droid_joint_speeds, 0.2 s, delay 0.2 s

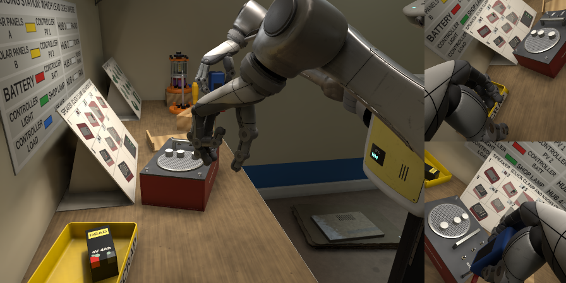R joints 78 82 -42 134 85 -86 63, 543 -246 1086, 0 1 -100, 99 17 0, 35, tips 14 24 134, 26 75 135, 7 76 135, -10 75 131. L joints 71 72 -36 128 88 -81 39, 564 194 1064, 0 0 -100, -82 57 0, 33, tips 15 -26 134, 26 -76 135, 7 -76 135, -11 -44 71. Torso joints 580. Base. Camera 615 645 1271, -7 -93 -36, -100 6 2

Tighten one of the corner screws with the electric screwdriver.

[-0.01, 0.01, 0.00, 0.01, 0.00, 0.01, 0.00, 0.80, 0.000, 0.000, 0.000, 0.000, 0.000, 0.000, 0.000, 0.000, 0.000, 0.000, 0.000, 0.000, 0.00, 0.00, 0.00, -0.01, 0.00, 0.00, 0.00, 0.68, 0.000, 0.000, 0.000, 0.000, 0.000, 0.000, 0.000, 0.000, 0.000, 0.000, 0.000, 0.000, -0.001, 0.000, 0.000, 0.00]
